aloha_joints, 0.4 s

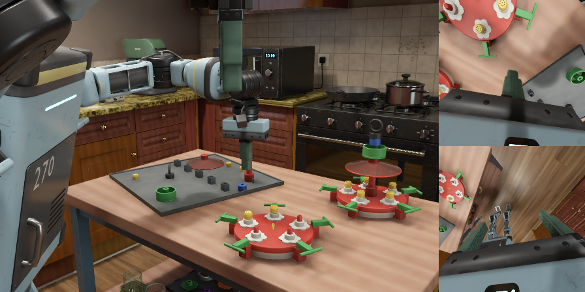R joints 140 45 -89 91 118 -115 52, 423 -266 424, 0 0 -100, 0 -100 0, 110. L joints 113 51 -101 100 95 -85 114, 486 281 140, 0 0 -100, -91 41 -1, 0. Torso joints 490. Base. Camera 399 -795 473, 2 97 -25, 100 -2 -2
[1.973, 0.884, -1.756, 1.738, 1.658, -1.486, 1.986, 0.00, 2.442, 0.784, -1.554, 1.585, 2.055, -2.004, 0.913, 1.00, 0.490, 0.000, 0.000, 0.000]

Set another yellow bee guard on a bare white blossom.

[2.029, 1.038, -1.748, 1.637, 1.679, -1.563, 1.716, 0.30, 2.444, 0.784, -1.554, 1.584, 2.055, -2.005, 0.913, 1.00, 0.490, 0.000, 0.000, 0.000]
